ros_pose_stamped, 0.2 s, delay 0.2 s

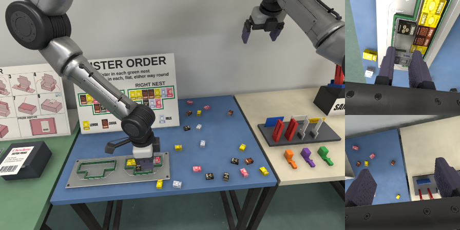R 269 -135 324, 37 0 -93, 0 -100 0, 94. L -39 298 53, 0 0 -100, 100 -2 0, 25. Base. Camera -456 207 576, 78 0 -63, -6 -100 -6
right_pose: {position: {x: 0.2690, y: -0.1347, z: 0.3235}, orientation: {x: 0.982, y: 0.001, z: 0.190, w: 0.001}}
right_gripper: {position: 0.0940}
left_pose: {position: {x: -0.0387, y: 0.2977, z: 0.0530}, orientation: {x: 0.713, y: 0.701, z: -0.001, w: 0.002}}
left_gripper: {position: 0.0247}
base: {forward: 0.0000, left: 0.0000, turn_left: 0.000}

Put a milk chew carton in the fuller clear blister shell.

right_pose: {position: {x: 0.2690, y: -0.1350, z: 0.3235}, orientation: {x: 0.982, y: 0.001, z: 0.190, w: 0.001}}
left_pose: {position: {x: -0.0387, y: 0.3168, z: 0.0452}, orientation: {x: 0.708, y: 0.706, z: -0.002, w: 0.002}}
left_gripper: {position: 0.0198}
